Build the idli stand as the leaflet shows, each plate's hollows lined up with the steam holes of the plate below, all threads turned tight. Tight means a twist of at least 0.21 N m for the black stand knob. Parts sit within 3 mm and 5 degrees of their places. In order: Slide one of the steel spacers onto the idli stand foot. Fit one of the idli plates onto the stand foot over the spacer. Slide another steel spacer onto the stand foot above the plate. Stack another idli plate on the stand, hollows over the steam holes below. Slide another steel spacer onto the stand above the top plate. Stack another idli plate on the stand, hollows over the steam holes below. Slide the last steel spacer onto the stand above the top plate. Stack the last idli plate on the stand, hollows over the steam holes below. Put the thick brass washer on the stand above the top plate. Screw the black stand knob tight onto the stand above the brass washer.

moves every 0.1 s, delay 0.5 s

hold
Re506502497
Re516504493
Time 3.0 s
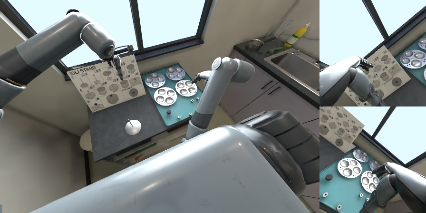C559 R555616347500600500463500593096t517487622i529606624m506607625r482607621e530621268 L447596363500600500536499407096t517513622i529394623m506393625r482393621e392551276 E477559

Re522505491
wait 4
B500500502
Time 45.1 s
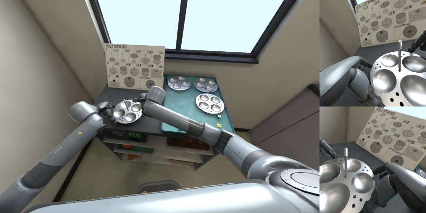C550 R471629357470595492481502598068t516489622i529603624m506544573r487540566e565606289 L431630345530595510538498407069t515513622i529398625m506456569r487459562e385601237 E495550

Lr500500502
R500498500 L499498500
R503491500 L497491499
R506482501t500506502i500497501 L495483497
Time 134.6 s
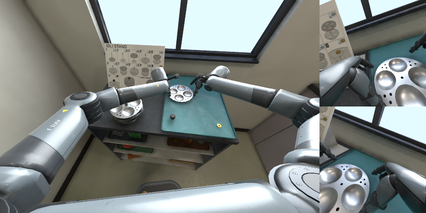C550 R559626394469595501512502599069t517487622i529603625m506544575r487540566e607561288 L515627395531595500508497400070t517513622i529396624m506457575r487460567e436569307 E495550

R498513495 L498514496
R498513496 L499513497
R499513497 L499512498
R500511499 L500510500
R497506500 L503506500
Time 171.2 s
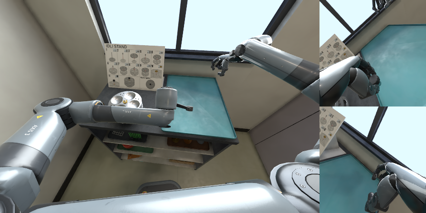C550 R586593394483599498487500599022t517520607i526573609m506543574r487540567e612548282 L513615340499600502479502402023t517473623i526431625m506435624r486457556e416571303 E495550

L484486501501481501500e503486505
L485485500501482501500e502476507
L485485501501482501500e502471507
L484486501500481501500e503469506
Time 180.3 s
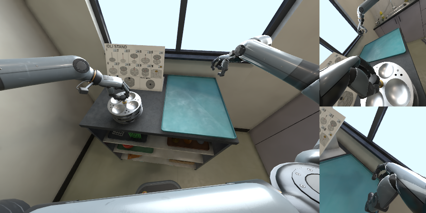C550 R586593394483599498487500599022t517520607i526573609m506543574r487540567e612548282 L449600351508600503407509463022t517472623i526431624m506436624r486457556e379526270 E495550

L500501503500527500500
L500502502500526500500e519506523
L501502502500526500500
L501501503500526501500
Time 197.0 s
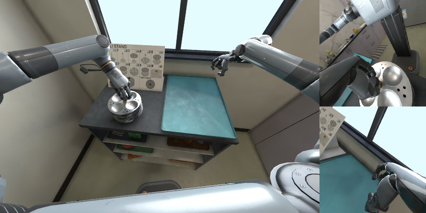C550 R586593394483598498487500599022t517520607i526573609m506543574r487540567e612548282 L451600351499600500418499557032t516478624i526430624m506429625r486457557e393537291 E495550

L500499501501461500500
L500499500500454499500e485482470
L500499500501456499500
L501499500501462499500e495480480
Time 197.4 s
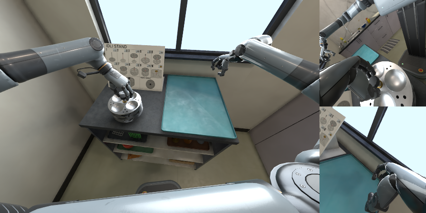C550 R586593394483598498487500599022t517520607i526573609m506543574r487540567e612548282 L451600352499600500404499529038t516481623i526427624m506426625r487459564e388536286 E495550

L501500500501464499500
L501500500500466500500
L501500499500467500500
L500499500501465499500e499499497
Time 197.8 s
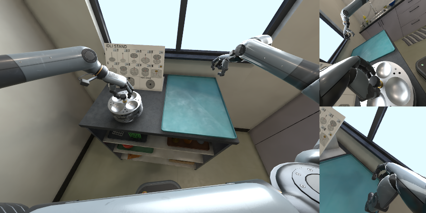C550 R586593394483598498487500599022t517520607i526573609m506543574r487540567e612548282 L451600352499600499403498474037t516480623i526427624m506426625r487459566e382530276 E495550

L500500500501461499500
L500500500500457500500
L500500500500453500500e510500519
L500500501500450500500
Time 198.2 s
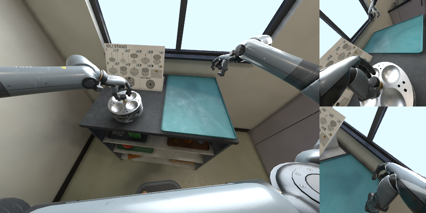C550 R586593394483598498487500599022t517520607i526573609m506543574r487540567e612548282 L451600353499600499431498427037t516480623i526427624m506426625r487459566e380524269 E495550

L500500501500448500500
L499500501500447500500e530496537
L499501500499447500500
L499500500499446501500
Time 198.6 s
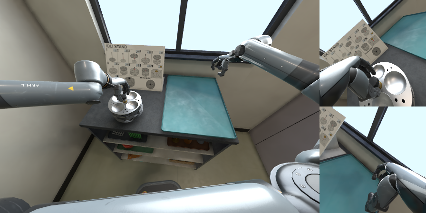C550 R586593394483599498487500599022t517520607i526573609m506543574r487540567e612548282 L451600353500600499481499402037t516480623i526427624m506426625r487459566e380525271 E495550

L500500499499446501500e536501532
L500500499499448500500t500499500i500501500m500502500
L501500499498454500500t500494500i499507500m500507500e530500520
L501501498498463500500t500495500i500505500m500505500e530490514
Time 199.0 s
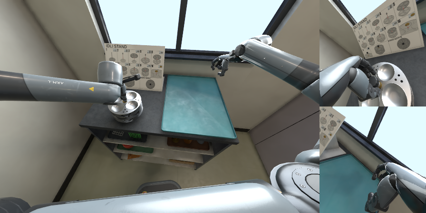C550 R586593394483599498487500599022t517520607i526573609m506543574r487540567e612548282 L450600353501600500554499416037t516480623i526427624m506426625r487459566e389523283 E495550

L501500498499478500500t501494499m500503499e522486507
L500499499499491500500t500502500i500502500m500503500e512489502
Li500504500m500501500
Lt501496500i500502500m500501500
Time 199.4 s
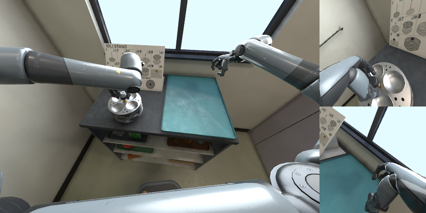C550 R586593394483599498487500599022t517520607i526573609m506543574r487540567e612548282 L450600353501600501598499478037t516480623i526427624m506427625r487459566e403524295 E495550

L500501500t501488498i500504499m500505498r500500498
Lt501485497i500505498m500506498r500500497
L500502499t501488497m500505498
L500504499500501500500t501487497i499507498m500506498r500500497
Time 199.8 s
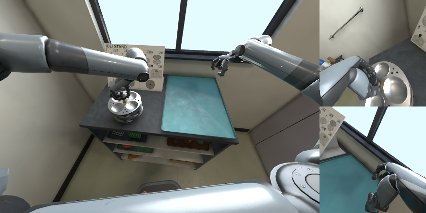C550 R586593394483599498487500599022t517520607i526573609m506543574r487540567e612548282 L450600352501600501599499514027t517475623i525432624m506432624r487459566e412520299 E495550

L500504500500511500500i499508498m500507498r500500497
L500503500500524500500t502485496i499509498
L500503500500537500500t502483496i499510498m500509497r500500497
L500503501500547500500t502482495
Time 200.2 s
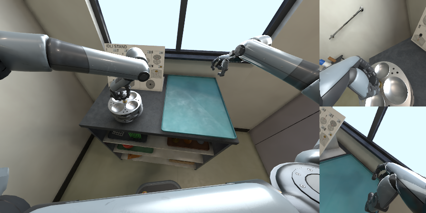C550 R586593394483599498487500599022t517520607i526573609m506543574r487540567e612548282 L450600352501600500599499514025t517475623i525433625m506433624r487459565e413520299 E495550

L500503501500552500500r500499497
L500503500500554500500
L501503501501554500500e463503467
L501503501501554500500r500499499
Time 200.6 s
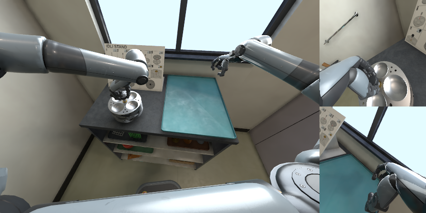C550 R586593394483598498487500599022t517520607i526573609m506543574r487540567e612548282 L450600353500600500600500498024t517474623i525434624m506434624r487459561e410520298 E495550

L501502500500554500500
L501502501500553500500e475506467
L501502501501550499500
L501502500501546499500
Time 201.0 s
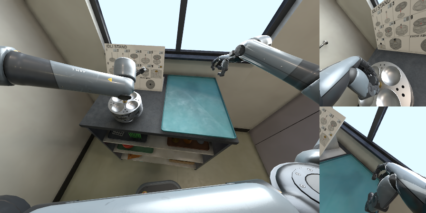C550 R586593394483598498487500599022t517520607i526573609m506543574r487540567e612548282 L450600353500600499573499432023t516474623i525434624m506434624r487458558e397519289 E495550

L501502500500542500500
L501502501500537500500e503490498
L501502501501532500500
L501502502501530500500
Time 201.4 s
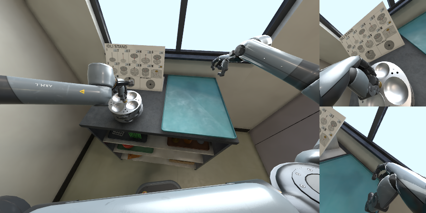C550 R586593394483599498487500599022t517520607i526573609m506543574r487540567e612548282 L451600353499600499504499400023t516475623i525435624m506435624r486457557e384521275 E495550

L501503502500532500500e498515509
L501503502500534500500e494530512
L500503501500536500500e496534515
L500503501500542500500
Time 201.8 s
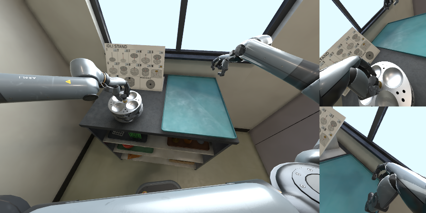C550 R586593394483599498487500599022t517520607i526573609m506543574r487540567e612548282 L451600353499600499445498416023t516475623i525435624m506435624r486457557e382519269 E495550

L500503501499549500500
L500503501499553500500
L500503500499553500500
L501503500500546500500e526513532
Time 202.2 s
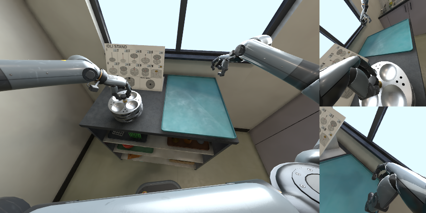C550 R586593394483599498487500599022t517520607i526573609m506543574r487540567e612548282 L451600353499600500413499450023t517475623i525435624m506435624r486457557e381524273 E495550

L501503500500537500500
L501503500499523500500
L501503500499510500500
hold
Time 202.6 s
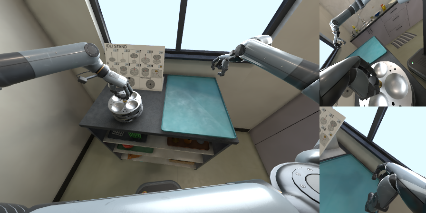C550 R586593394483599498487500599022t517520607i526573609m506543574r487540567e612548282 L451600352499600500401499516023t517475623i525435624m506435624r486457557e386535284 E495550

Lt500481495m500506498
Lt500483496i499507498
L501501500t500493498i500503499m500502499
L501500500t501500500i500499500m500500499
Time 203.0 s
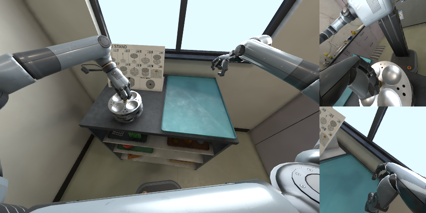C550 R586593394483599498487500599022t517520607i526573609m506543574r487540567e612548282 L451600352500600500423499564023t517475623i525435624m506435624r486457557e395539294 E495550

L500499500t501501500i500499500m500499500
L500499500500499500500t500501500i500498500m500498500
L501499500500489500500t500502500i500498500m500498500
L501499501500477500500t500504500i500495500m500495500e486493485
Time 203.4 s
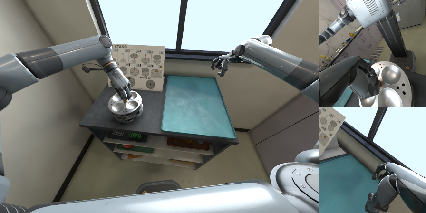C550 R586593394483599498487500599022t517520607i526573609m506543574r487540567e612548282 L451600352499600500425499566023t517475623i525435624m506435624r486457557e396539294 E495550

L500499501500463500500t500504500i500495500m500495500r500501505
L500499501501453499500m500496500e474486468
L500500500501448499500t499500500i500498500r500501505
L500499500501448499500r500501505
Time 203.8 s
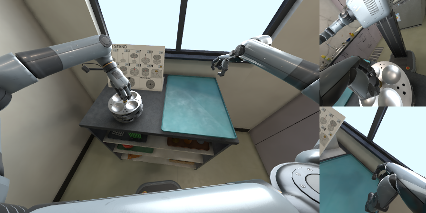C550 R586593394483599498487500599022t517520607i526573609m506543574r487540567e612548282 L451600352499600500424500566028t518477623i525433625m506433624r486457557e395539294 E495550

L500499500500453499500m500499501r500501505e486480470
L501499500501459499500
L501499500501463499500e496481482
L501499500501465499500
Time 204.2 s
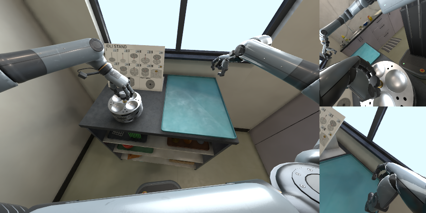C550 R586593394483598498487500599022t517520607i526573609m506543574r487540567e612548282 L451600353499600500402499521037t517481623i526427625m506428624r487458560e387535285 E495550

L501499500500466499500
L501500499500466499500e499497495
L500500499501462500500
L500500500501458500500
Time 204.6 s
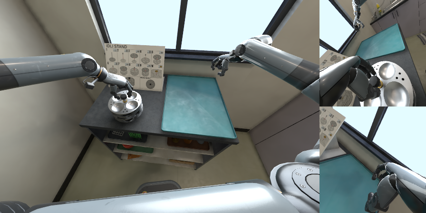C550 R586593394483599498487500599022t517520607i526573609m506543574r487540567e612548282 L451600353499600499412498453037t517480623i526427625m506427625r487460566e381528273 E495550

L500500501500455499500
L500500501500451499500e515498525
L500500501500448500500
L500500501500447501500
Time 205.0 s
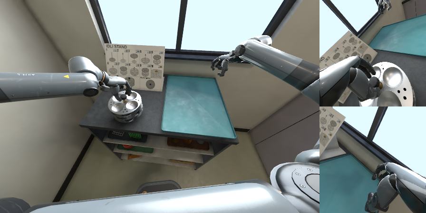C550 R586593394483599498487500599022t517520607i526573609m506543574r487540567e612548282 L451600353500600498447498415037t517480623i526427625m506426625r487460567e380524269 E495550

L500501500499447501500e532496537
L499501499499446500500
L499500499499446500500e536500532
L500500499498447501500
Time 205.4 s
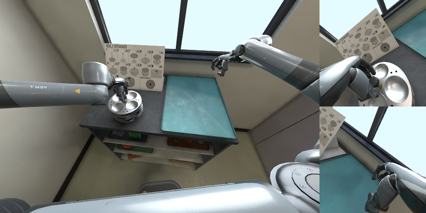C550 R586593394483599498487500599022t517520607i526573609m506543574r487540567e612548282 L451600353501600499510499401037t517480623i526427625m506426625r487460567e383525275 E495550

L501500499498451501500t500495500i500505500m500506500e531503523
L501501498498459500500t500490500i499510500e529494516
L501500498499472500500t500490500i500505500m500506500e524486508
L500499499499486500500t500502500i500505500m500506500e516487503
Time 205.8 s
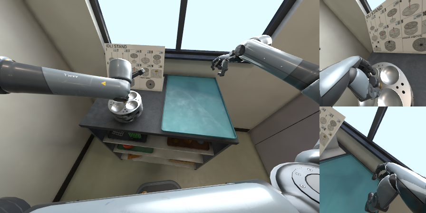C550 R586593394483599498487500599022t517520607i526573609m506543574r487540567e612548282 L450600353502600501578499437037t517480623i526427625m506426625r487460567e395524289 E495550

Lt501496499i500503499m500504499
L500500499t502488497i499507498m500506497r500500497
Lt503479494i499509497m500508496
Lr500500497
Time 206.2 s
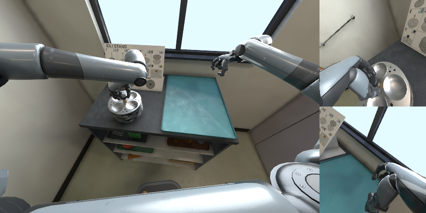C550 R586593394483599498487500599022t517520607i526573609m506543574r487540567e612548282 L450600353501600501600499496032t517478623i526429625m506430625r487460567e409524298 E495550

L500501499i499509498m500509497r500500497
L500502499t502481495r500500497
L500503499500506500500i499510497r500500497
L500504499500518500500
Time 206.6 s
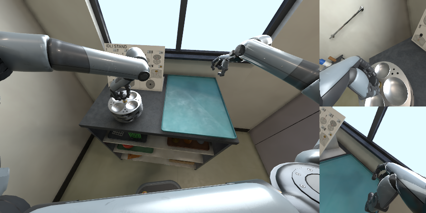C550 R586593394483599498487500599022t517520607i526573609m506543574r487540567e612548282 L450600353501600500599499515025t516475623i525434624m506434625r487460566e413520299 E495550

L500503500500532500500r500499497
L500503500500544500500
L500503500500551500500
L500503501500553500500r500499498
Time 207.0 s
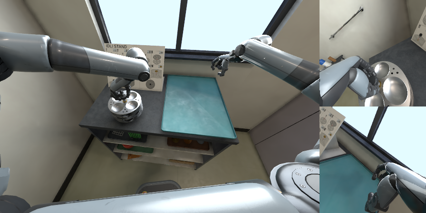C550 R586593394483598498487500599022t517520607i526573609m506543574r487540567e612548282 L450600353501600500599499515023t517474623i525434625m506433625r487459562e413520299 E495550

L500502501501554500500e464502469
L500502501501554500500
L501502501500554500500
L501502501500554500500e471506465
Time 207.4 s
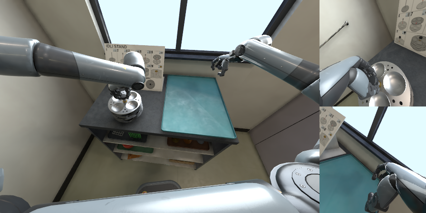C550 R586593394483598498487500599022t517520607i526573609m506543574r487540567e612548282 L450600353500600500596500473023t517474623i525434624m506434624r487459558e406519295 E495550

L501502501501552499500
L501502501501548499500
L501502501500544500500e495495487
L501502501500539500500
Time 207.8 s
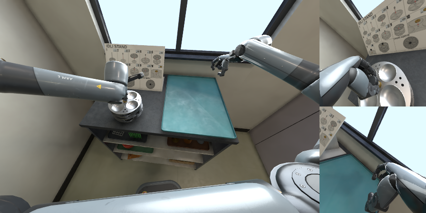C550 R586593394483598498487500599022t517520607i526573609m506543574r487540567e612548282 L451601353500600500549500413023t516474623i525435624m506434624r486458556e391520283 E495550

L501502501501534499500
L500502502501532499500e502501504
L500502502501533500500e498514508
L500502502500534501500e495526511
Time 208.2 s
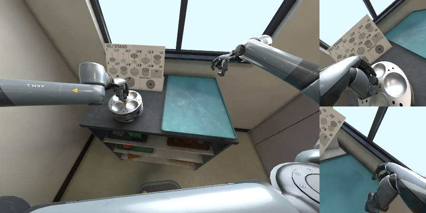C550 R586593394483599498487500599022t517520607i526573609m506543574r487540567e612548282 L451601353500600499484499401023t516474623i525435624m506434624r486458556e382522271 E495550

L500502502500536500500e497531515
L500502501500541500500
L500502501500548500500
L500502501499553500500
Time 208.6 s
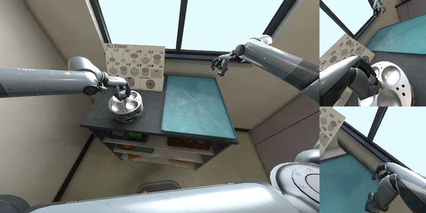C550 R586593394483599498487500599022t517520607i526573609m506543574r487540567e612548282 L451601353499600499430499428023t517474623i525435624m506434624r486458556e382519271 E495550

L501503501499554500500e526518537
L501503501499548499500
L501502501499539500500t500481495i499509498r500499500
L501502500500526500500
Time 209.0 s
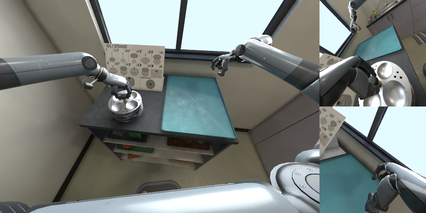C550 R586593394483599498487500599022t517520607i526573609m506543574r487540567e612548282 L451601353499600500403499474023t517474623i525435624m506434624r486458556e382530276 E495550

L501503500500512500500
hold
hold
L501502500m500507497
